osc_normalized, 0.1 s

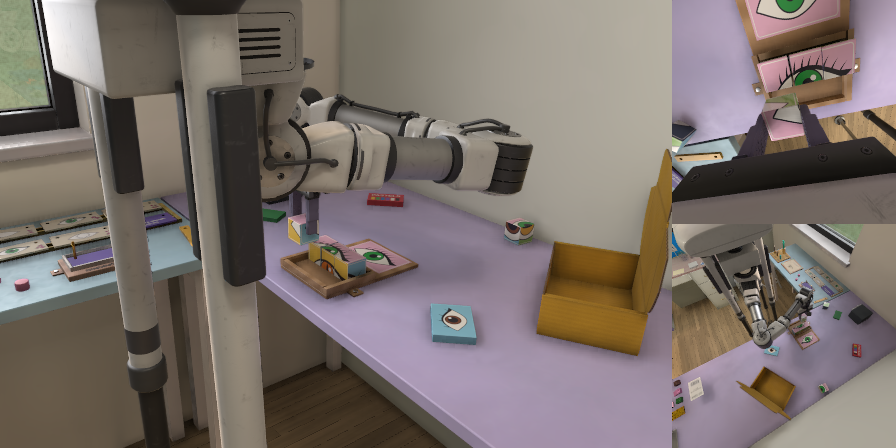R 472 254 101, 1 1 -100, -2 -100 -1, 43. Base. Camera -103 -607 521, 56 74 -38, 80 -60 1

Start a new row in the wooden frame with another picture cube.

[0.000, 0.000, 0.000, 0.000, 0.000, 0.000, 0.27, 0.000, 0.000, 0.000]
